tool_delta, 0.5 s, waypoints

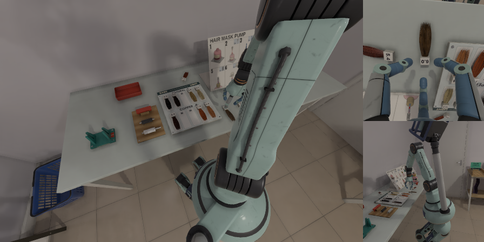R 270 534 446, 0 100 -1, -99 0 10, 51, tips 0 -34 147, 29 17 147, -29 16 146. Base. Camera 598, 0 86 52, 100 0 0

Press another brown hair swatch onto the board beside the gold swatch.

R495507543i500500500m500500500 B500500500
